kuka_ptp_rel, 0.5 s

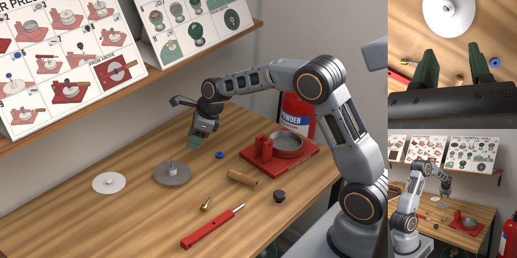R joints -1 28 94 19 43 -50, 595 54 141, 27 23 -93, 63 -77 -1, 46. Torso joints 501. Base. Camera -263 987 1068, 55 -60 -57, -74 -68 0

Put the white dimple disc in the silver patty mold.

PTP_REL {A1 -9.06, A2 12.36, A3 -14.02, A4 -0.64, A5 -8.25, A6 15.63}
